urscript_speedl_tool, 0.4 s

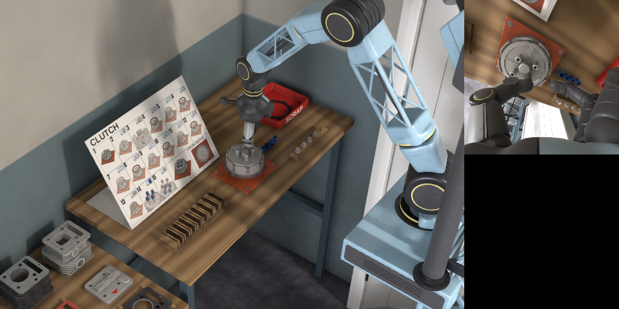R 74 1375 1705, 1 100 4, 22 -4 98, 29, tips 0 -27 157, 30 121 160, 0 25 160, -30 117 164. Base. Camera 1486, 1 65 76, 100 -1 0

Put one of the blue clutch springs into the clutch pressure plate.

speedl(in_tool([-0.043, 0.094, 0.063, 0.00, 0.05, -1.49]), a=5)
rq_move(207)
set_thumb([0.000, 0.000, 0.000])
set_index([0.000, 0.004, -0.004])
set_middle([0.000, 0.000, 0.000])
set_ring([0.000, 0.011, -0.009])
set_base([0.000, 0.000, 0.000])
